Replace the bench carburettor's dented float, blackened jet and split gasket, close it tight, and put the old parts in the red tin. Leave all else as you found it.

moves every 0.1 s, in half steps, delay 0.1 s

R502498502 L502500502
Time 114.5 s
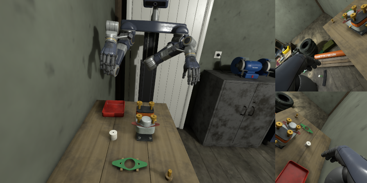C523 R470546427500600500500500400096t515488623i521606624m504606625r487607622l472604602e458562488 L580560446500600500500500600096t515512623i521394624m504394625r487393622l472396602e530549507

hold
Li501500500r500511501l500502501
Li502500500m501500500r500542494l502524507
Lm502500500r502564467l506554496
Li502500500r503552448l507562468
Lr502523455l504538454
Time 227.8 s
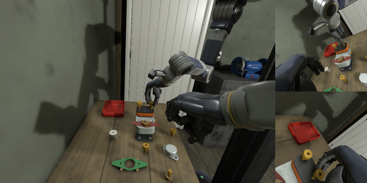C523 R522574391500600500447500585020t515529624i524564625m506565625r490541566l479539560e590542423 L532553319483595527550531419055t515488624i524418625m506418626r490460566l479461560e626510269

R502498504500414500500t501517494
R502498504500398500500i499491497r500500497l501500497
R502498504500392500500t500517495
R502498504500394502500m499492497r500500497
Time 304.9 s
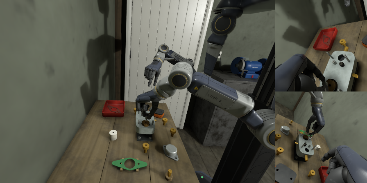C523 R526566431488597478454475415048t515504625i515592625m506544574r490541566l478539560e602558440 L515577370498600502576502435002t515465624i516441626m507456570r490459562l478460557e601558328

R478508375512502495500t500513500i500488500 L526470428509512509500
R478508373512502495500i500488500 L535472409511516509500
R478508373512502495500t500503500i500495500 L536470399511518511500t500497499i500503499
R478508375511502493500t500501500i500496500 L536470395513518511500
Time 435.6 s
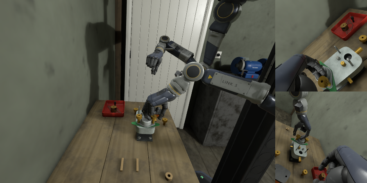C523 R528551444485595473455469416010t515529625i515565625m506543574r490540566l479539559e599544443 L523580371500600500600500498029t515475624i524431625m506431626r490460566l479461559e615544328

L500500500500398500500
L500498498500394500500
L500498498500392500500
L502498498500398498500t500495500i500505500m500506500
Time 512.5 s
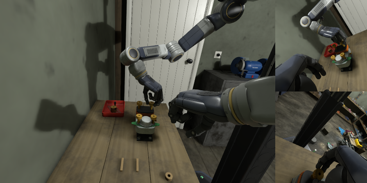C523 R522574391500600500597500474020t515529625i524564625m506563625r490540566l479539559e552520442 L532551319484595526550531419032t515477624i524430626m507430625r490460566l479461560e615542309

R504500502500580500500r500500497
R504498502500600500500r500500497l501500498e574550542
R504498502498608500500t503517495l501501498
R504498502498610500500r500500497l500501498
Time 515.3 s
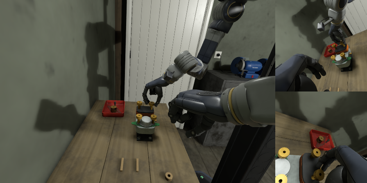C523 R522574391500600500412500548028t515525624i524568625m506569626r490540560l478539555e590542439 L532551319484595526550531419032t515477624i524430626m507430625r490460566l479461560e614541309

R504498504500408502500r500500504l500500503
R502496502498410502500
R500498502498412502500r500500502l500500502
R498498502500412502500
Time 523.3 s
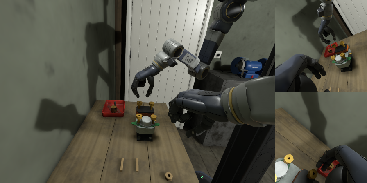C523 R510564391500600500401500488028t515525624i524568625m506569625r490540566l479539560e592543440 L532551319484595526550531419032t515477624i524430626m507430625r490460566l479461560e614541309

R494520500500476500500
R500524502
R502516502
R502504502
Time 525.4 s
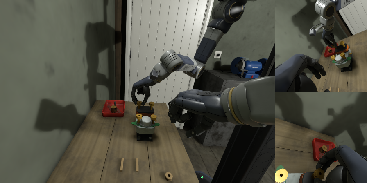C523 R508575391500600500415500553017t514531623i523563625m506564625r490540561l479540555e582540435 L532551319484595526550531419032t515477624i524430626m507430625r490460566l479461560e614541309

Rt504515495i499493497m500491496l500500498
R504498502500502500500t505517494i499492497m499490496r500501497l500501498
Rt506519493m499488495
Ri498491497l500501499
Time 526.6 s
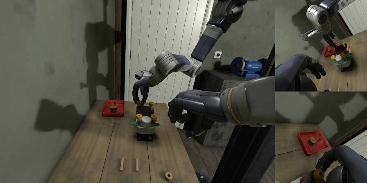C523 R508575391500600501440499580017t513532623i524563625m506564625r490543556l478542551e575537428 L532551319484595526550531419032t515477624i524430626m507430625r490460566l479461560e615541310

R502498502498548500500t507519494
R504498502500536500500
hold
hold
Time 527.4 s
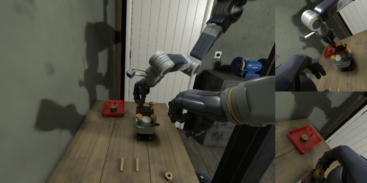C523 R508574391499600500466500594017t512532623i524563625m506565625r490543556l478542551e570533422 L532551319484595526550531419032t515477624i524430626m507430625r490460566l479461560e615541310

hold
hold
hold
R500498502500496500500t507514496i498491498m500493498
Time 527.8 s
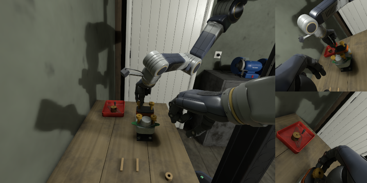C523 R508575391500600500481500598016t513532623i524564625m506563625r490543556l478542551e568531419 L532551319484595526550531419032t515477624i524430626m507430625r490460566l479461560e615541310

R500498500500494500500t503505499i499497499m500498499
Rt500499500i500501500m500501500
Rt500498500i500502500m500502500
Rt500497500i500503500m500503500
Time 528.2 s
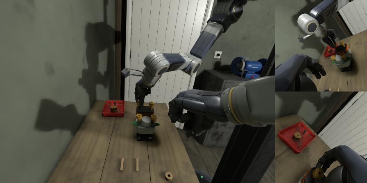C523 R508574391500600500478500598018t512531623i524565625m506564625r490543556l478542551e568531419 L532551319484595526550531419032t515477624i524430626m507430625r490460566l479461560e614541309

Rt500496500i500504500m500504500
hold
Ri500500499
R502496504t501498500i500499500m500501500r500499502l500499501 L500500506i500501500
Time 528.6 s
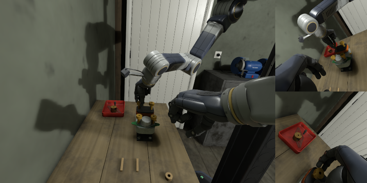C523 R508574391500600500478500598026t512527623i524570625m506568625r490543556l478542551e568531419 L532551319484595526550531419032t515477624i524430626m507430625r490460566l479461560e614541309

R502476504t502498500i500500501m500501500r500497503l501498503 L494504523498496498500t500494499i500504499m500503499r500500499l500500499
R502458504500498502500t502498501i500501501m500501500r500499505l501498505e509502487 L484510545494494497500t500499500i500501500m500501500r500501500l501500500
R503452514500490502500t502498501m500501500r500499503l500499503e532514479 L472518571490490495500t500493499i499504499m500504499r500500499l500500499
R511460531502482500500r500501505l500500502e544522492 L461524589487486491500t500502501i500499501m500500501r500500501l500500501
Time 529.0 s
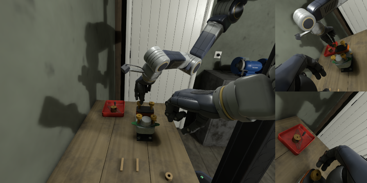C523 R508570391500600500478500597029t514525624i524570626m506569625r490541559l479540554e569531418 L530553323485596524552528420027t515474624i524433625m506431625r490460566l479461559e614542312

R515470559502466500500r500499505l500500502e551534532 L456526602485484489500i500499500
R517478581504448502500r500499505 L452528606485484491500
R522480599504436504500 L453528608485484491500i500499500m500499500
R527478608504430504500l500500502 L453528608487484489500
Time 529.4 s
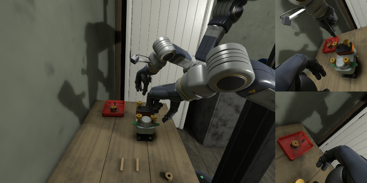C523 R510563402499600501454498589031t515524624i524570626m506570625r490540565l478539557e581539424 L520559343491599513563516424028t515475625i524432625m507432626r490460566l478461560e610542312

R529478610504426504500 L454528602487484489500
R527476608504426506500 L457528592489484491500
R527476604505430508500l501500501 L469530567494488495500e434480497
R524478600505434508500 L481532540496492498500
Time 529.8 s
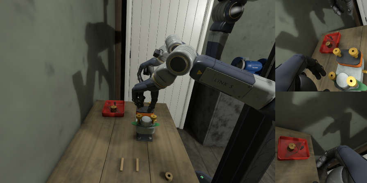C523 R515558426496600502415495552031t515523624i524570626m506570625r490540566l478539559e606544436 L511566365499600502572502430029t515475625i524431626m507431625r490460567l478461560e592538307

R524478596504436506500 L490530519
R524478594502438506500 L498528506
R522480595500436506500 L502524500500500500500
R520480599500432506500
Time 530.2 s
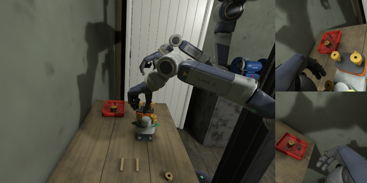C523 R520554448490600500401490507031t515524624i524570626m506570625r490540566l479539559e616544433 L508572371500600500574500433029t515475625i524431626m507431625r490460567l478461560e587537308

R522480603500428506500 L500502500
R523478605498428506500
R522478597497434506500
R518486573498448504500
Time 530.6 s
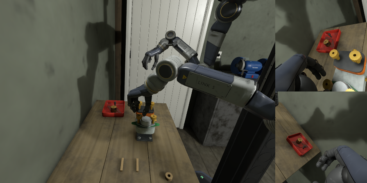C523 R524550470487599494411486457031t515524624i524570626m506570625r490540566l479539559e595543440 L508574371500600500574500433029t515475625i524431626m507431625r490460567l478461560e588537308

R512492551500462502500e465478565
R511502535500474500500e501486560
R510516521500484500500e513494537
R505522510500492500500
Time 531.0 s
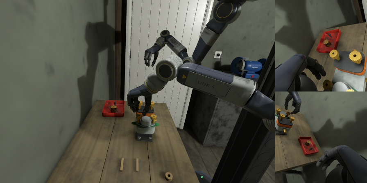C523 R527548483488598488429483432031t515524624i524570626m506570625r490540566l479539559e586538455 L508574371500600500574500433029t515475625i524431626m507431625r490460567l478461560e588537308

R502514500
hold
hold
R502498498
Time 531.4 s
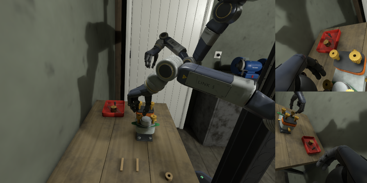C523 R527551485488598487431483430031t515524624i524570626m506570625r490540566l479539559e587538457 L508574371500600500574500433029t515475625i524431626m507431625r490460567l478461560e588537308

hold
hold
R502498498
L502498496
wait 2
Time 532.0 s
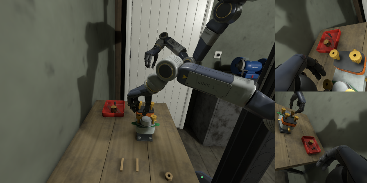C523 R527551484488598487431483430031t515524624i524570626m506570625r490540566l479539559e587538456 L508574371500600500574500433029t515475625i524431626m507431625r490460567l478461560e588537308

R502498498
L504500500
L502510500
L502520498t500496500i500503500m500503500
L502524498t500494500i500505500m500505500
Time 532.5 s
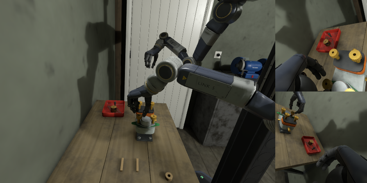C523 R527551484488598487431483430031t515524624i524570626m506570625r490540566l479539559e587538456 L508575371500600500574500433029t515475625i524431626m507431625r490460567l478461560e588537308

L502522498t500494500i500506500m500505500
L502516500t500495500i500506500m500505500
L504506500500502500500t500494498i500503499m500503499r500500499l501500499
L504502498500518500500t501485495i499506497m499506497r500500497l501500497
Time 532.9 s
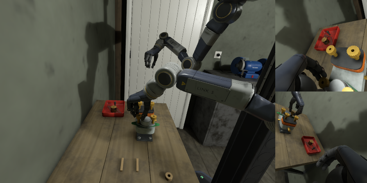C523 R527551484488598487431483430031t515524624i524570626m506570625r490540566l479539559e587538456 L507579371500600500574500433020t515471625i524436626m506436626r490460567l478461560e589538309

L502500498500540500500t502477491i498510496m499509495
L502500498500534500500m500510496r500500497l501500497
Li498512496r500500497l501500497
L502498500t498482494i498511497m500508497r500500497
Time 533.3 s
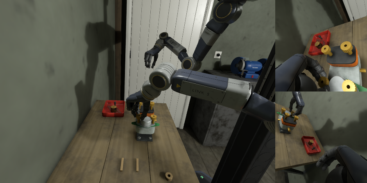C523 R527551484488598487431483430031t515524624i524570626m506570625r490540566l479539559e587538456 L507580370500600500559500419017t518468624i524436625m506437625r490460563l479461557e585536306

Lt497480493i498512497m500510497r500500497l500500498
L502498500502502500500r500500497l500500498
L502500500500522500500t497479492m500509496l500500498
R502498498 L502500498500544500500r500499497l500499498
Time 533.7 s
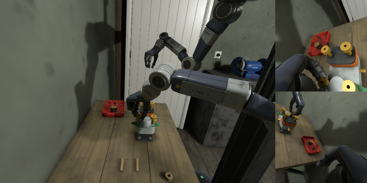C523 R527551484488598487431483430031t515524624i524570626m506570625r490540566l479539559e587538456 L507580371500600500557500418017t518469624i523437625m506437625r490460560l479461554e585535306

R502498498 L502498498500538500500
hold
hold
Lt496479492m500508497r499499499l500499499
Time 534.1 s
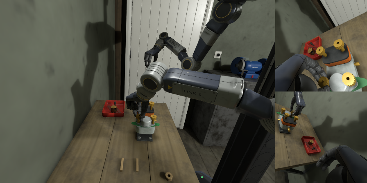C523 R527551484488599487431483430031t515524624i524570626m506570625r490540566l479539559e587538456 L507580370500600500539500408017t518468624i523436626m506438624r491459557l479460552e580532304

hold
hold
L502498500500496500500t498487496i499507498m500505498
L502500500500494500500t500498500i500501500m500501500
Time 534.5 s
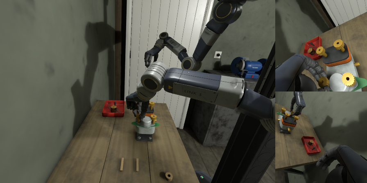C523 R527551484488598487431483430031t515524624i524570626m506570625r490540566l479539559e587538456 L507580370500600500540500408017t517468624i523436626m506437625r490458557l478459551e580532304

Lt500501500i500499500m500499500e500498496
Lt500502500i500497500m500497500
L504500500500500500500t500503500i500496500m500496500
Lt500505500i500494500m500494500r500500502l500501501
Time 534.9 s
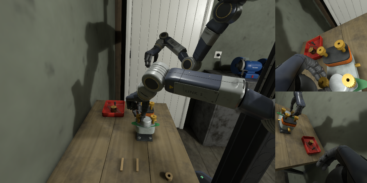C523 R527551484488598487431483430031t515524624i524570626m506570625r490540566l479539559e587538456 L507580370500600500542500409022t517471624i523434626m505435625r490458557l478459551e580532303

L502498498t499505500i500496500r501502503l501502503
Lm501497500r500501506l501501505
L502494498t498502500r500501504
L502478498l500500503
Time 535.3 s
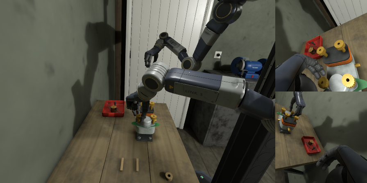C523 R527551484488598487431483430031t515524624i524570626m506570625r490540566l479539559e587538456 L507580370500600500542500409032t516476624i524429626m506430625r490460561l479461555e580532303

L504458496t499504500i500497499m500496500r500500502
L509448485502498502500t500512500i500488500m500488501r500500502l500500502
L516448469504498504500t500514500i500487500m500487500r500500502
L529454441508496503500r500500502l500500502
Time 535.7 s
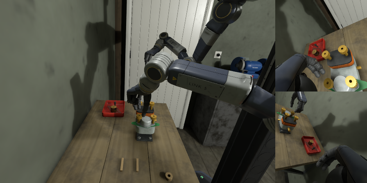C523 R527551484488598487431483430031t515524624i524570626m506570625r490540566l479539559e587538456 L508571368499600501543501410046t515483625i524422626m506422625r490460564l478461558e580532302

L542458418512494505500t500505500r500500502e577520480
L547456406515494507500
L548456402517496507500
L548456402515494507500
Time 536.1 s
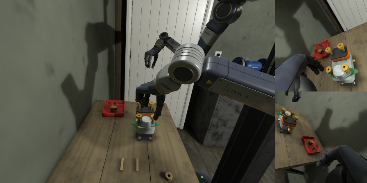C523 R527551484488598487431483430031t515524624i524570626m506570625r490540566l479539559e587539456 L517561351494599510546512412060t515491624i524416626m506416625r490460566l478461559e596536299

L548456402515494507500
L548456404515494507500
L547460406514496505500e538500503
L542470418510496505500e528496496
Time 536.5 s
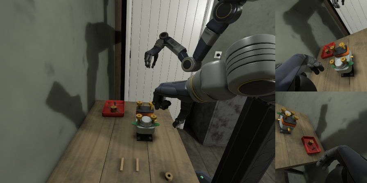C523 R527551484488598487431483430031t515524624i524570626m506570625r490540566l479539559e587538457 L527551331487597521549525417060t515491624i524416626m506416625r490460566l478461559e611540304

L533484437508496503500
L521504462506498502500
L509520483
L503518494
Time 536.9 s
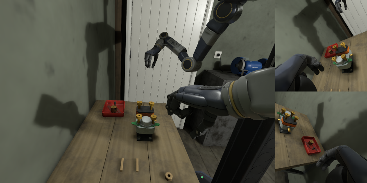C523 R527551484488598488431483430031t515524624i524570626m506570625r490540566l479539559e587538456 L532549319484595526550531419060t515491624i524416626m506416625r490460566l478461559e616540305

hold
hold
hold
hold
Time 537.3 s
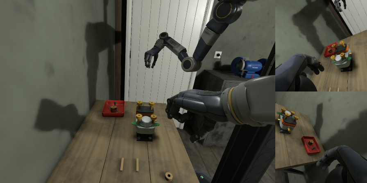C523 R527551484488598487431483430031t515524624i524570626m506570625r490540566l479539559e587538456 L532551319484595526550531419060t515491624i524416626m506416625r490460566l478461559e616540306

hold
hold
hold
hold
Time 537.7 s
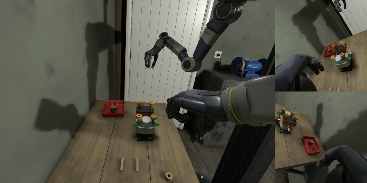C523 R527551484488598488431483430031t515524624i524570626m506570625r490540566l479539559e587538456 L532551319484595526550531419060t515491624i524416626m506416625r490460566l478461559e616540306

hold
hold
hold
hold
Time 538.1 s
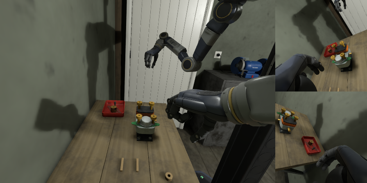C523 R527551484488598488431483430031t515524624i524570626m506570625r490540566l479539559e587538456 L532551319484595526550531419060t515491624i524416626m506416625r490460566l478461559e616540306

done
